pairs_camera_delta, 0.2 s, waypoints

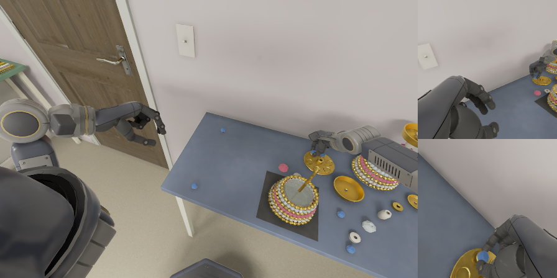R 424 49 740, 0 65 76, 19 -75 63, 6, tips 15 32 123, 16 60 125, 7 45 62, -10 43 56, -22 42 51. L -133 -8 462, 57 56 61, -49 82 -29, 19, tips 15 -30 124, 24 -64 125, 6 -64 125, -10 -40 66, -21 -40 59. Base. Camera 629, 0 -65 -76

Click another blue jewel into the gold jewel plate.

R: position x=-1 y=+6 z=+7 rotation rx=+0.1 ry=+0.3 rz=+0.3 grip=-6 thumb thumb_x=+4 thumb_y=+23 thumb_z=-8 index index_x=+4 index_y=-24 index_z=-10 middle middle_x=+0 middle_y=+0 middle_z=+0 ring ring_x=+0 ring_y=+0 ring_z=+0 little little_x=+0 little_y=+0 little_z=+0 | L: position x=+0 y=+0 z=+0 rotation rx=+0.3 ry=+0.0 rz=+0.3 grip=+1 index index_x=+0 index_y=+0 index_z=+0 ring ring_x=+0 ring_y=+0 ring_z=+0 little little_x=-1 little_y=+0 little_z=-1 | base forward=+0 left=+0 turn_left=+0.0
